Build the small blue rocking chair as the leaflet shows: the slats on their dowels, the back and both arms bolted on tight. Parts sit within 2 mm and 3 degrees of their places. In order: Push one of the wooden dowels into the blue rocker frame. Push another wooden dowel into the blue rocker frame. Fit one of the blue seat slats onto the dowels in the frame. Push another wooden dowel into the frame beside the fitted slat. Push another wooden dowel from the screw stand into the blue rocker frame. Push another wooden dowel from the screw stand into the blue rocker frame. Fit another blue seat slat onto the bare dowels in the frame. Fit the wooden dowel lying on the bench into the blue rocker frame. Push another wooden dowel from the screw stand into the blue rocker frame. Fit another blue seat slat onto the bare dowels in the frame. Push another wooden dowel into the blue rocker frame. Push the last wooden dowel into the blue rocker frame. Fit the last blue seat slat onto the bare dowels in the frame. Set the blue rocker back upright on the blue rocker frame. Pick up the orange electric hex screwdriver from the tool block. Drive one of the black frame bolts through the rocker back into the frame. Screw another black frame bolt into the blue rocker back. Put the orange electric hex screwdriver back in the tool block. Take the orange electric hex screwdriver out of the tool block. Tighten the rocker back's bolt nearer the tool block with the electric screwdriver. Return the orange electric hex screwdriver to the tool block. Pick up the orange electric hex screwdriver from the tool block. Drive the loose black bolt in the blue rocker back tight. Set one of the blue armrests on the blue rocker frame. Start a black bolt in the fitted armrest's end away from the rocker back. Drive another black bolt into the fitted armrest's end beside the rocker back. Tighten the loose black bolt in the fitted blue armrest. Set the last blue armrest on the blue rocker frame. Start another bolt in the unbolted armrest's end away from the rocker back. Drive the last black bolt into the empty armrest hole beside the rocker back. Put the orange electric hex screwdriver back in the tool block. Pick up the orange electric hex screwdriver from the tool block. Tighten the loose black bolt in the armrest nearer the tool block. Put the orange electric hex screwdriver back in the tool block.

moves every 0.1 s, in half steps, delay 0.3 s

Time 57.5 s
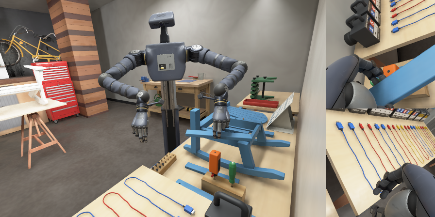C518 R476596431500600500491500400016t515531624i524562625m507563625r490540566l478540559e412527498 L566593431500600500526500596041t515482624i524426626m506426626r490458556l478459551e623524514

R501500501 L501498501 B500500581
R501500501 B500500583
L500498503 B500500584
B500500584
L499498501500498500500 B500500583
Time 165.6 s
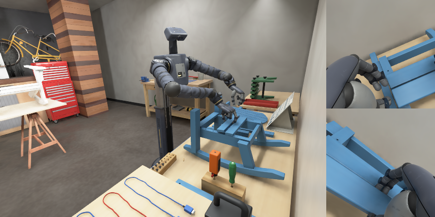C518 R604609498510599491576487436041t515517624i523573625m506573625r490543556l478542551e510545481 L629589531477594475424499565017t515469624i524438625m506437625r490460566l479461560e640549639

hold
Rt501518497m500488497
Rt501513498i500493499m500490497
R501502499t501510499i500495499m500492498
Rt500507499i500496499m500493498
Rt500506500i500498500m500494499
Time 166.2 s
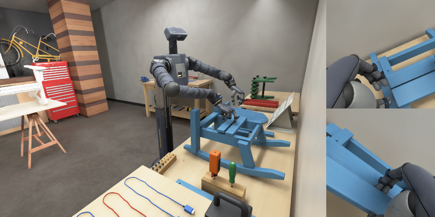C518 R604609498511599491575486436041t515518624i523573625m506573625r490543556l478542551e510545481 L629589531477594475424499565017t515469624i524438625m506437625r490460566l479461560e640549639

Rt500505500m500495499r500499501l501499501
Rt500505500i500499500m500496499r500499503l501499502
Rt500504500r500499504l501498503
Ri501500500m500497499r500499504l500499503
Rt500503499i501500500m500498499r500499502
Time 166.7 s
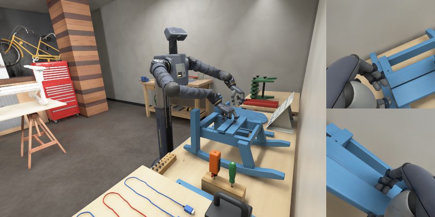C518 R604609498511599491575485436042t515516625i523572625m507573626r490542557l479541552e510545481 L629589531477594475424499565017t515469624i524438625m506437625r490460566l479461560e640549639

Rt500501500i500500501m500499500r500500499l500501499
Rt500499500i500501500m500501500
Rt500498500i500503500m500502500
R500504500t500497500i500504500m500504500r500500499l500500499
Rt500496500i500506500m500505500
R500502500t500498500i500509500m500509500r500500502l500500502
Rt500501500i501510501m500509501l500500502
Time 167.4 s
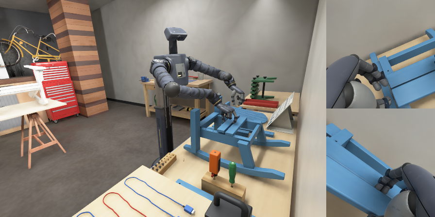C518 R604609498512599491575485436045t515514625i523573625m506574625r490542559l478541553e510545481 L629589531477594475424499565017t515469624i524438625m506437625r490460566l479461560e640549639

Rt500501500i501510501m500509501l501498503
Rt500501500i501510501m500508501r500500502l501498503
R504500496501500501500i500504500l501499504
R501488499504500507500i500498500r500500502
R501474499509500511500i500496500r500500502l500500502
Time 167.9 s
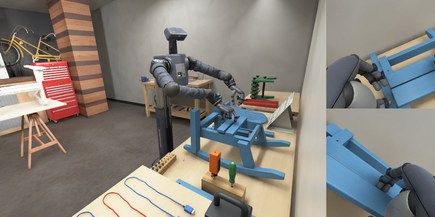C518 R603609498512599491575485436055t515512625i524583626m506582625r490542561l478540555e510545481 L629589532478594475424499565017t515469624i524438625m506437625r490460566l479461560e640549639

R503468497510502510500m500498500
R501472499508502508500m500496500r500500502l500500501
R500484500504500507500m500496500
Rm500497500r500499501
R500498500r500499501
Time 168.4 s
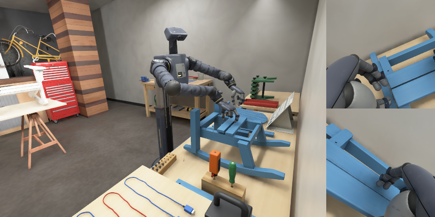C518 R604604498505600496575494435056t515512625i524581626m506585626r490541564l479539559e511541480 L629589531477594475424499565017t515469624i524438625m506437625r490460566l479461560e640549639

hold
R497498497t500504500i500496500m500496500 L499500499499502499500
R486498480500500497500t500512500i500488500m500488500 L497504494500508494500
R469498458497500494500i500488500m500488500e458490486 L496510490500518492500
R452500435493500493500t500511500i500487500m500487500e432484480 L494514486500526486500
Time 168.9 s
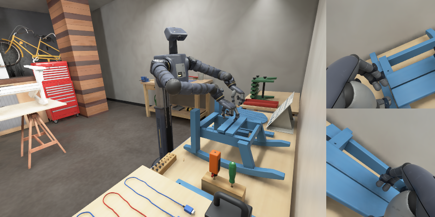C518 R604603498503600497576496435053t515513625i524581626m506580626r490540566l479539560e511540480 L629589531478594474424500565017t515469624i524438625m506437625r490460566l479461560e640550639

R442498419492500492500t500510500i500494500m500494500e419484482 L493518484500530483500
R439500417493500490500t500503500i500494500m500494500e412486486 L491520483500532483500
R440498421493500490500t500504500 L493518484500532483500
R453498436493500493500t500502499i500497499m500497499 L494518483500532483500
R467498453496500496500t501510497i499494498m500495498r500500498l500500498 L494518483500534483500
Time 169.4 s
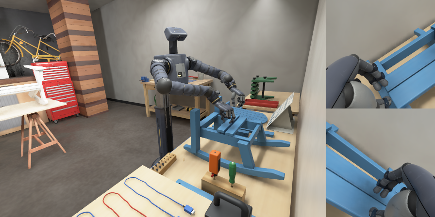C518 R592602481509599492575488435022t515528625i524565626m506565626r490540566l479539560e494537476 L628593528484596479442508581017t515469624i524438625m506437625r490460566l479461560e640549637

R482500476t500502500i500499500m500500499r500500501l501500500 L494520483499534482500
R494500492i500501501m500501501l500500501 L496520484499532482500
Rm500502501l500500501 L493520484500532483500
L493518484500530486500
L493514487499526487500
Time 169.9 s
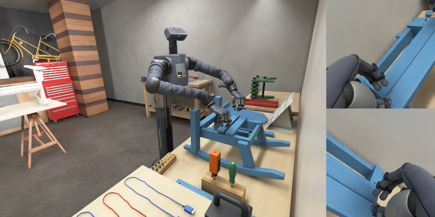C518 R584602470513599489575483436014t515532624i524561625m506562625r490540566l479539559e483535475 L627599523494598482471515594017t515469624i524438625m506437625r490460566l479461560e640548634

R500502500 L494512492500520489500
R500510500 L499514496
R499518501 L499518499
R499522501 L499524501
R500522500 L500524500
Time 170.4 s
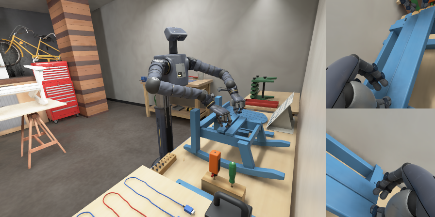C518 R584603470513599489575483436016t515531625i524562626m506562625r490540566l479539560e483536475 L626603520501599483492517598017t515469624i524438625m506437625r490460566l479461560e640547630

R500524500 L500524500e497506497
R500530500 L500528500
R501536499 L501536499
R503538497t501497501 L503540497501500501500
R503536494
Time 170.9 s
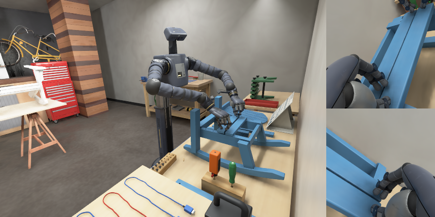C518 R584607471514598489575482436014t514533624i524562626m506562625r490540566l479539560e484538476 L625607521502598482492518598016t514468624i524438625m506437625r490460566l479461560e640548630

R503532492t503495502 L504530496
R504512490t504493502e501496499 L506510494t502507503
R504488490e499484496 L506486494t502509503
R503470494t503493502e494480494 L506466494t502510503
R501456501499500499500t501497501 L503456500t501505501
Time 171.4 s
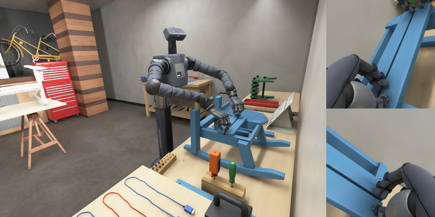C518 R584607471513598489575483436013t514534623i524562626m506562625r490540566l479539560e484538476 L625607521501598482493518598011t514464623i524438625m506437625r490460566l479461560e639549630

R497466506t499501500 L497466506t500499499
R497484503t498503499 Lt499497499
hold
hold
hold
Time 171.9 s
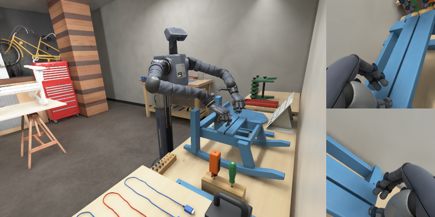C518 R584600471513598489575482436018t516529625i524562626m506562625r490540566l479539560e483535475 L625600521501598483492517598018t516470625i524438625m506437625r490460566l479461560e641546630

hold
R499498504
hold
hold
hold
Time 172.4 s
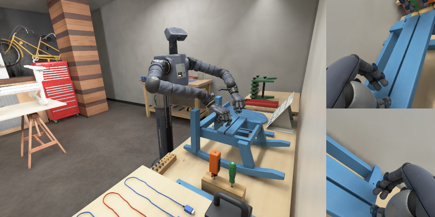C518 R584601470513598489575483436017t515531624i524562626m506562625r490540566l479539560e483535475 L626601521501599483492517598017t515469624i524438625m506437625r490460566l479461560e641546630

Rt500499500i500503500
Rt500490502i499513502m499493494
Rt500476502i498526502m499482476
Rt500463500i493536499m500481460
Rt501469498i495528497m501491461
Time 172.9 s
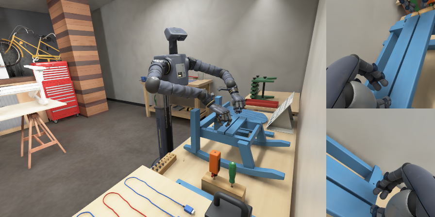C518 R584601470513598489575483436020t515529625i524566626m506561624r490540566l479539560e483535475 L626601521501599483492517598017t515469624i524438625m506437625r490460566l479461560e641546630

Rt500478497i494518496m501498477
Rm500499490
Rm500500494
hold
Rt500499500
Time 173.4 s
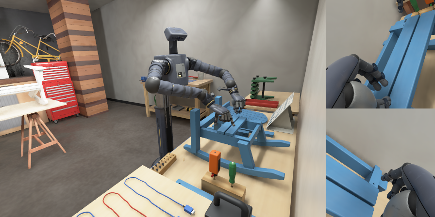C518 R584601470513598489575483436068t515490623i516603625m506543579r490540566l479539560e483535475 L626601521501599483492517598017t515469624i524438625m506437625r490460566l479461560e641546630

hold
hold
R483508492506492500500t500509502i499497501
R463516480511484500500t500516501i499488501
R448524468517476500500t500516499i500488501
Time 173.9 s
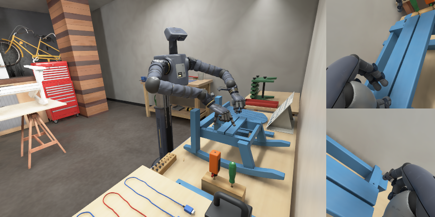C518 R584601470513598489575483436072t515487623i515604624m506544574r490540566l479539560e483535475 L626601521501599483492517598017t515469624i524438625m506437625r490460566l479461560e641546630

R442526465518472501500t500512495i500489497
R445524468518474501500t500510489i500490489
R452522472517476500500t501511484i501487482e475464500
R458520475516478499500t501510487i501489485
R462518476513480499500t501512492i501490492
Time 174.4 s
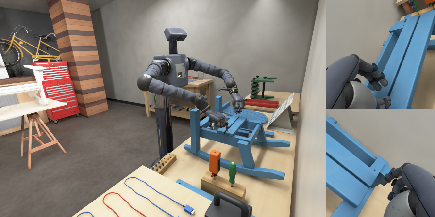C518 R572607464513599505586492450043t515508620i515587622m506544574r490540566l479539560e471529476 L626601520501599483492517598017t515469624i524438625m506437625r490460566l479461560e641546630

R463520477511482500500t501510497i501490498e489500503
R462520482511484500500t501512499i501488500e480526509
R453528485513480501500t500500499i500499499r500500499e476540513
R443534486514478500500t500502499i500498499m500500498r500500497l500500498e477542514
R441540494514480500500t500499500i500497500m500499500r499500500l501500500 L500500500
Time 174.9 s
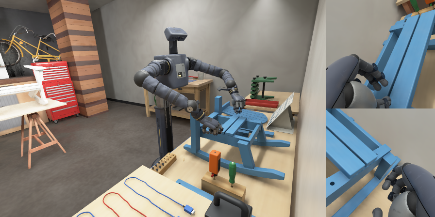C518 R561612458511598519594496465017t517525606i517569608m506544574r490540566l479539560e467527476 L626601521501599483492517598017t515469624i524438625m506437625r490460566l479461560e641546630

R442542501511482500500i500496501m500500501r500500501
R443544509508486500500t500503501i500496501m500500501l500500501
R443546511506490500500t500502500i500499500
R446548517504492501500t501505499i501495498m500500498r500500498l500500499
R448548524503494500500t500502500i500499500m500500501r499500500l501500500
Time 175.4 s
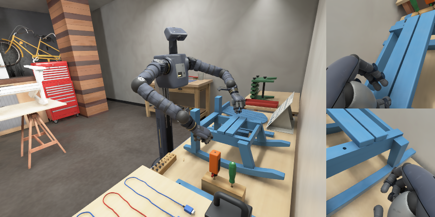C518 R546622457507595531598499481013t517526606i517565608m506543574r490540566l479539560e462535480 L626601520501599483492517598017t515469624i524438625m506437625r490460566l479461560e641545630

R451548527t500502499i500497499m500501500r500500499
R451548530t501505498i501494498m500500498r500500498l500500498
R453546533t500500501i500501500m500500501r500500501l499500500
R453548533t500499501m500500501r500500501l500500501
R452548531
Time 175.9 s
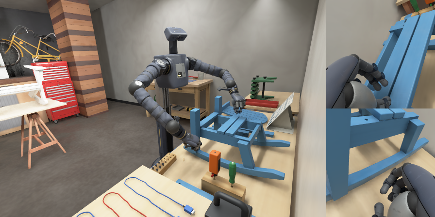C518 R532635463506594534599500485006t517531605i518561607m506544573r490540565l479539559e456540483 L626601520501599483492517598017t515469624i524438625m506437625r490460566l479461560e641545630

R452548531e476524521
R460546526e479530524
R470548521e489536523
R483544511e500538520
R494540506e507538516
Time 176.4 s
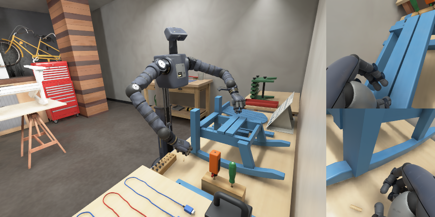C518 R520648472505594534599500485008t517531606i518564607m506544574r490540566l479539560e451545488 L626601521501599483492517598017t515469624i524438625m506437625r490460566l479461560e641546630

R500524500e507524510
hold
R500498500500500500500
hold
R501502501
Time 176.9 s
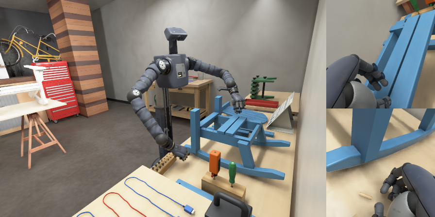C518 R518656473506594534599500485008t517530606i518564607m506544574r490540566l479539560e451553492 L626601520501599483492517598017t515469624i524438625m506437625r490460566l479461560e641545630

R507514507500498500500
R513526513e511530511
R516534516500498500500e514536514
R514534517500498500500
R511530511
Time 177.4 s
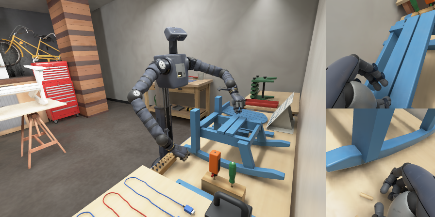C518 R519658474505594534599500486008t517530606i518564607m506544574r490540566l479539560e453556493 L626601520501599483492517598017t515469624i524438625m506437625r490460566l479461560e641545630

R506526508499498501500
R503522506
R501520501
R500512500
hold
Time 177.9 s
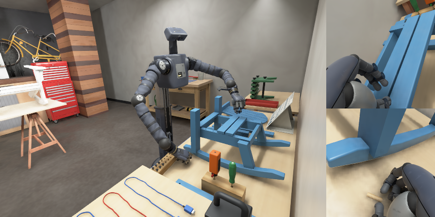C518 R522666477504594534599500487008t517530606i518564607m506544574r490540566l479539560e457562495 L626601520501599483492517598017t515469624i524438625m506437625r490460566l479461560e641545630

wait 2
Rt499504501i500496501
hold
Ri500496501
Rt499503500i500495500
Ri501495500
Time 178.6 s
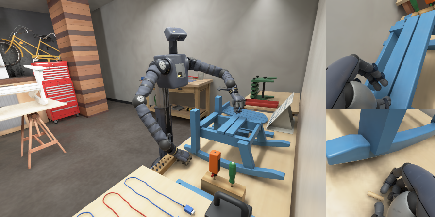C518 R522667477504594534599500487007t518532606i518562607m506544574r490540566l479539560e457563495 L626601521501598483492517598017t515469624i524438625m506437625r490460566l479461560e641545630

Rt500499500i501495500
Rt499496500i500496500
Ri500496501
Ri500496501
Rt500501501i500501500l500500499
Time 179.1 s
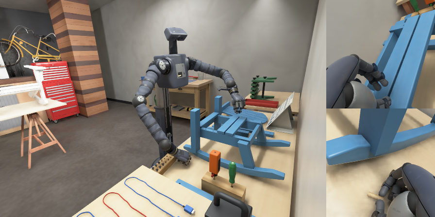C518 R522667477504594533599500487000t518535606i519556607m506544574r490540566l479539560e457563495 L626601521501598483492517598017t515469624i524438625m506437625r490460566l479461560e641545630

Rt500504499i500499498m500500497r500500497l500500498
Rt500505499i500498498l501500497
R499500501m500500497r500500497
R499492501m500500497r500500497l501500497
R500482500t500502500i500497499m500500497r500500497 L500500500
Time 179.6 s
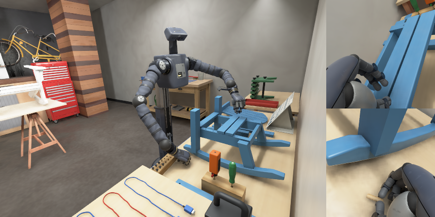C518 R522667477504594534599500487000t518535605i519553606m506544573r490540565l479539559e457563495 L626601521501598483492517598017t515469624i524438625m506437625r490460566l479461560e641545630

R500472500t500501500i500498500m500500497r500500497l500500498
R500464500m500500497r500501498l500501499
R499460501m500500499
R500468500t500502500i500497499l500501500
R500484500
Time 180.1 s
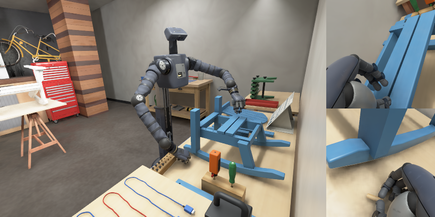C518 R522663477504594534599500487000t518535606i519553608m506544568r490540560l479539555e454559494 L626601520501599483492517598017t515469624i524438625m506437625r490460566l479461560e641545630

R500496500501500499500
hold
hold
Rt500503498r499500501
Re497510508
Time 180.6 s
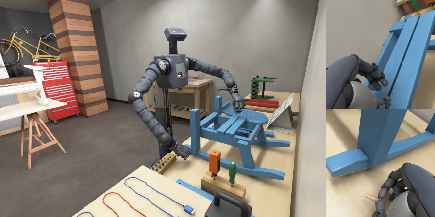C518 R522658477505594534599500487000t517535607i519553608m506544567r491541560l479540555e452556493 L626601521501599483492517598017t515469624i524438625m506437625r490460566l479461560e641545630

Re492518517
R500500500e490524521
Re490526524
Re492526525
R501500501e494526525
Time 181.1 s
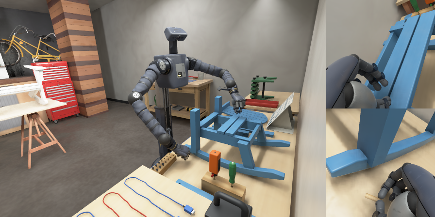C518 R522658477505594534599500487000t517535606i519553608m506544567r490541561l479540555e451559496 L626601521501599483492517598017t515469624i524438625m506437625r490460566l479461560e641546630

Re496528527
Re496528530
R497492500494500503500
R494478500487502504500e473480504
R492474500479504507500
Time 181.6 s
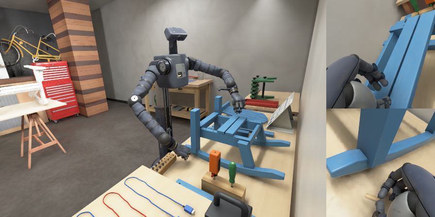C518 R522658477505594534599500487000t517535606i519553608m506544567r490541561l479540555e449566503 L626601521501599483492517598017t515469624i524438625m506437625r490460566l479461560e641545630

R489478503470506510500
R487482501467506510500
R487486501469504509500
R489488503472504509500
R490488504473504507500e483480500
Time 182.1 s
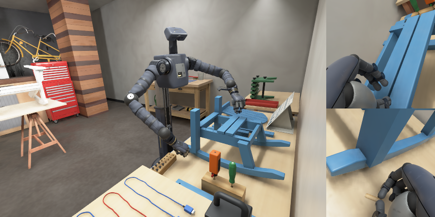C518 R519653477499599517599504484000t517535606i519553608m506544567r490541561l479540555e441556501 L626601521501599483492517598017t515469624i524438625m506437625r490460566l479461560e641545630

R492490503475504506500e479500518
R492492503473504507500e475524542
R487492501467506510500e470540564
R483490497465506510500e472548576
R482490496462506510500e477550582
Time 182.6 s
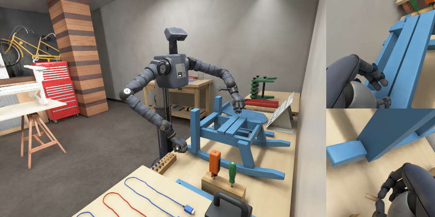C518 R517650476493599492598505479000t517535606i519553608m506544567r490541561l479540555e435553504 L626601521501599483492517598017t515469624i524438625m506437625r490460566l479461560e641545630

R482492499463506511500
R483494500463506511500t501503499i501497498
R484494499463506511500t501504499i501496498r500501499
R484492499463506511500i501496497m500500499l500500499
R484492499463506511500t501505498i501495497m500500498r500501498l500500498
